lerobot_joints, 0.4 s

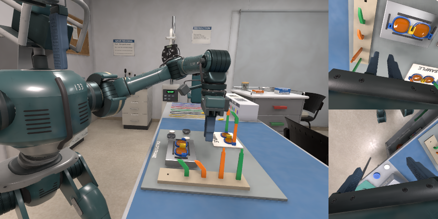R joints 156 32 -121 88 -38 103 -133, 378 -175 305, 0 0 -100, 0 100 0, 110. L joints 119 43 -108 90 -69 93 -107, 488 234 109, -1 0 -100, -49 87 1, 22. Torso joints 259. Base. Camera 662 -257 300, -55 81 -23, 82 57 3
{"right_j1.pos": 156.0, "right_j2.pos": 31.6, "right_j3.pos": -121.2, "right_j4.pos": 87.9, "right_j5.pos": -37.8, "right_j6.pos": 103.1, "right_j7.pos": -133.4, "right_grip.pos": 100, "left_j1.pos": 119.5, "left_j2.pos": 43.3, "left_j3.pos": -108.4, "left_j4.pos": 90.0, "left_j5.pos": -68.5, "left_j6.pos": 93.1, "left_j7.pos": -106.9, "left_grip.pos": 20, "t1.pos": 258.8, "forward.pos": 0.0, "left.pos": 0.0, "turn_left.pos": 0.0}

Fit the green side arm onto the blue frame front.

{"right_j1.pos": 156.0, "right_j2.pos": 31.6, "right_j3.pos": -121.2, "right_j4.pos": 87.8, "right_j5.pos": -37.8, "right_j6.pos": 103.1, "right_j7.pos": -133.4, "right_grip.pos": 100, "left_j1.pos": 114.5, "left_j2.pos": 26.4, "left_j3.pos": -106.8, "left_j4.pos": 59.8, "left_j5.pos": -68.3, "left_j6.pos": 96.5, "left_j7.pos": -119.3, "left_grip.pos": 20, "t1.pos": 258.4, "forward.pos": -0.1, "left.pos": 0.0, "turn_left.pos": 0.0}
